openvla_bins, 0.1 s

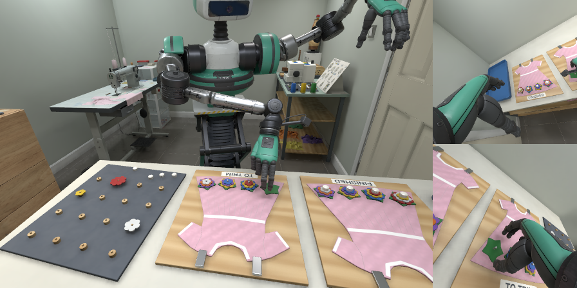R 164 110 680, 4 90 43, -33 42 -84, 61, tips 15 9 125, 24 85 125, 6 85 126, -10 40 66, -21 39 60. L 464 -292 639, 3 89 45, -13 -44 89, 96, tips 15 12 123, 21 -106 124, 4 -106 125, -13 -107 122, -28 -104 102. Base. Camera 1264, -3 -89 -45

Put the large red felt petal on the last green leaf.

111 125 129 128 128 128 155 128 126 128 128 129 128 128 129 128 128 128 128 128 128 128 128 128 128 128 128 128 255 128 128 128 128 128 128 128 128 128 128 128 128 128 128 128 128 128 128
